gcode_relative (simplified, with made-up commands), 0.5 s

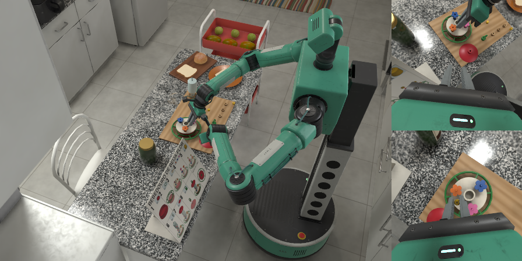R 645 19 109, 34 26 -90, 61 -79 1, 14. L 510 182 200, 35 -45 -82, -79 -62 1, 22. Base. Camera 212 1365 1647, 19 -63 -75, -96 -27 -1

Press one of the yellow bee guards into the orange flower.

T1 G91 G1 X18.9 Y13.7 Z-4.0 A0.0 B0.0 C0.0 S10.0
